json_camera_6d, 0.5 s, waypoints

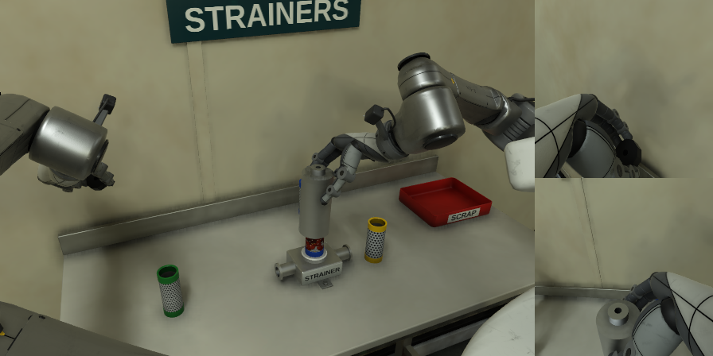R 94 16 776, -58 78 26, -22 -45 86, 51, tips 13 16 134, 26 83 135, 6 83 135, -11 44 63. L -311 0 770, 20 34 92, 96 11 -26, 32, tips 14 -26 134, 26 -74 135, 7 -74 136, -11 -47 60. Base. Camera 574, -2 -88 -47
{"right": {"position": [0.094, 0.016, 0.776], "rotation": [-0.787, -0.441, -0.431, -0.220, -0.453, 0.864], "gripper": 0.051, "thumb": [0.013, 0.016, 0.134], "index": [0.026, 0.083, 0.135], "middle": [0.006, 0.083, 0.135], "ring": [-0.011, 0.044, 0.063]}, "left": {"position": [-0.311, 0.000, 0.770], "rotation": [0.191, -0.933, 0.305, 0.960, 0.112, -0.256], "gripper": 0.032, "thumb": [0.014, -0.026, 0.134], "index": [0.026, -0.074, 0.135], "middle": [0.007, -0.074, 0.136], "ring": [-0.011, -0.047, 0.060]}, "base": [0.000, 0.000, 0.000]}

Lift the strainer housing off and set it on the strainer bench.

{"right": {"position": [0.084, -0.063, 0.711], "rotation": [-0.778, -0.432, -0.456, -0.254, -0.448, 0.857], "gripper": 0.036, "thumb": [0.016, 0.049, 0.127], "index": [0.024, 0.067, 0.132], "middle": [0.006, 0.067, 0.131], "ring": [-0.011, 0.047, 0.060]}, "left": {"position": [-0.311, 0.000, 0.770], "rotation": [0.191, -0.933, 0.305, 0.960, 0.113, -0.256], "gripper": 0.017, "thumb": [0.013, -0.050, 0.127], "index": [0.024, -0.062, 0.132], "middle": [0.006, -0.062, 0.132], "ring": [-0.011, -0.047, 0.060]}, "base": [0.000, 0.000, 0.000]}
